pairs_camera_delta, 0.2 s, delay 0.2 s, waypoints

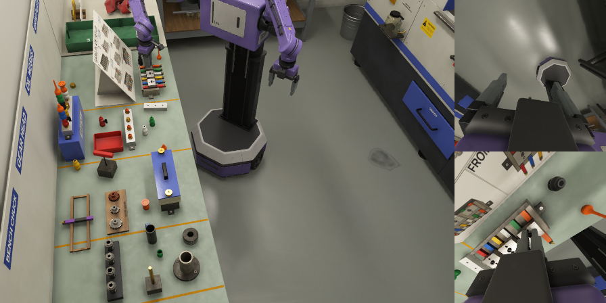R -404 -450 2014, -6 64 77, 28 -73 62, 9. L 235 -277 1696, -6 64 77, -85 -43 30, 94. Base. Camera 1351, 6 -64 -76

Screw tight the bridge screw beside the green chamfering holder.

R: position x=+0 y=-1 z=-1 rotation rx=-0.6 ry=+4.3 rz=+4.9 grip=-9 | L: position x=+0 y=+0 z=+0 | base forward=+0 left=+0 turn_left=+0.0
